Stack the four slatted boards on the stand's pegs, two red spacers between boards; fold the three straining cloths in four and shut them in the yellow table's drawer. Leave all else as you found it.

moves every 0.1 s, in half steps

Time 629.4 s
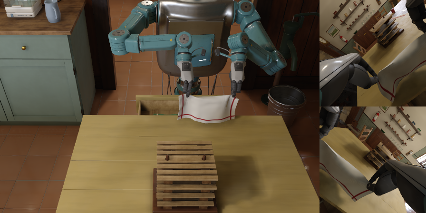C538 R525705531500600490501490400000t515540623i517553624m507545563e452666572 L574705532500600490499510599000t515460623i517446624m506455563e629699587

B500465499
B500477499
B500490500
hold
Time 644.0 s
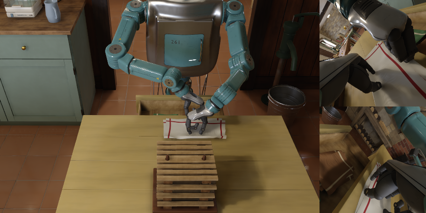C538 R537740535500598479600500501017t515524624i515569625m506544574e449684573 L537740510500599487600501502017t515476624i515431625m507456574e591695577

Lt500499500i500501500
Rt501507498i501493498m500500499 Lt501492498i502508498m500500499
Rt502513496i502486496m500500497 Lt501486496i502515496m500500497
Rt502516495i502483495 Lt502482495i503518495
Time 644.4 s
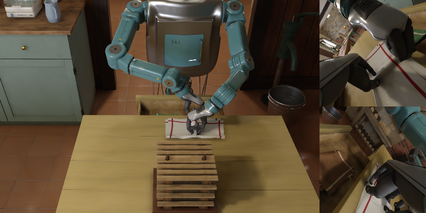C538 R537740535500598479600500501000t516536622i517558623m506544572e449684573 L537740510500599487600500502000t515465622i516443623m507456572e591695577

Rt502513496i502487496m500500497 L500504500m500500497
R500502500t501505499i501495499m500500497 L500504500t501491497i501508497m500500497
R500504500t500500501i500501501m500500497 Li501508497m500500497
Rt499499501i499502501m500500497 Lt501491498i501509497m500500497
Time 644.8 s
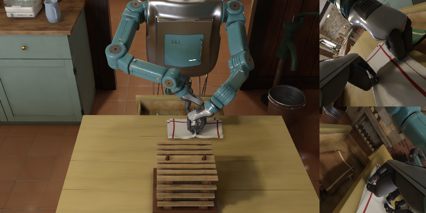C538 R537740535500598479600500501000t516539622i517554623m506544569e449684573 L537740511500599487600500502000t516461621i517445623m507456569e591695577

Rt500502500i500499500m500500497 Lm500500497
R500506500t500504499i500496499m500500497 L501506498t501490497i502510496m500500497
Rt501506498i501494498m500500497 Lt501490497i502512496m500500497
Rt501508498i501492498m500500497 Lm500500497
